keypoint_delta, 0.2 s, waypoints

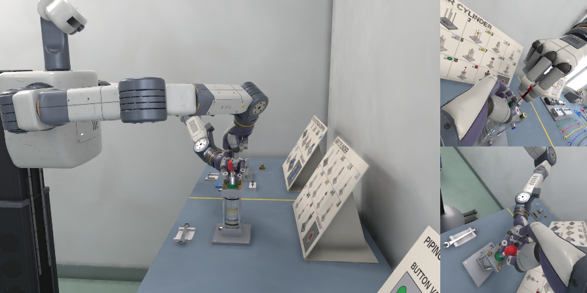R 33 287 1147, -1 100 -1, -29 1 96, 18, tips 15 29 124, 24 62 125, 7 63 126, -10 43 56, -22 42 50. L 33 338 1153, -10 31 -95, -99 0 11, 1, tips 15 -35 124, 16 -59 125, 7 -44 67, -10 -40 59, -21 -40 54. Base. Camera 517, 0 20 98, 100 1 0

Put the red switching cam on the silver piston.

R500500500496501514504501486t501515496i498493498m499493497r500500500l501500500 L500500500505500500496500501t503474489i506528487m500500498r500499498l500499499 B500500500
